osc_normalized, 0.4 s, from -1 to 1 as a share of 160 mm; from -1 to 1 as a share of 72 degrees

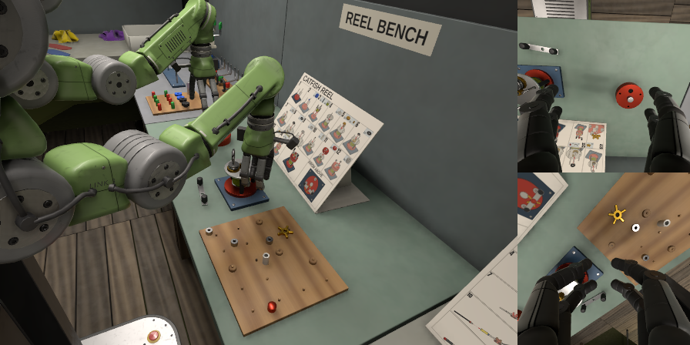R 472 24 134, 0 0 -100, -67 -74 0, 27, tips 18 -24 147, 18 19 146, -18 18 146, -18 -19 146. L 444 373 199, 0 0 -100, -1 100 0, 126, tips 18 74 147, 18 -74 147, -18 -74 147, -18 74 147. Base. Camera 191 -527 588, 38 73 -57, 90 -42 6

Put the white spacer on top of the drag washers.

[-0.046, -0.257, -0.066, 0.000, 0.000, 0.000, 0.81, 0.000, 0.034, 0.003, 0.000, -0.002, 0.001, 0.000, 0.002, 0.001, 0.000, 0.001, 0.001, 0.000, 0.000, 0.000, 0.000, 0.000, 0.000, -1.00, 0.000, 0.000, 0.000, 0.000, 0.000, 0.000, 0.000, 0.000, 0.000, 0.000, 0.000, 0.000, 0.000, 0.000, 0.000]
